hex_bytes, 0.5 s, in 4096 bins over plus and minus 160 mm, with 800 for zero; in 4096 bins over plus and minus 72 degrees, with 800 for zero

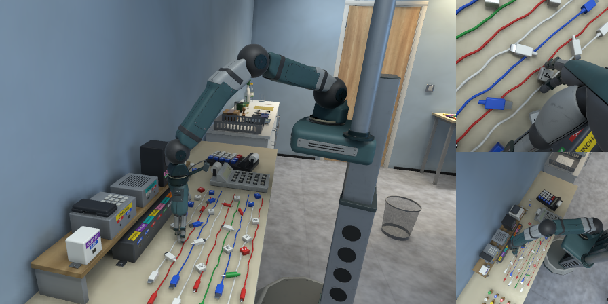R -121 517 849, 4 80 60, -5 60 -80, 96, tips 20 -13 123, 26 141 100, 4 113 125. Base. Camera 1373, 2 32 95, 100 -5 0

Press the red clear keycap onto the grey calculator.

7E88067FA7FF7E47DD0008008008008088257D280E8057F5800800800
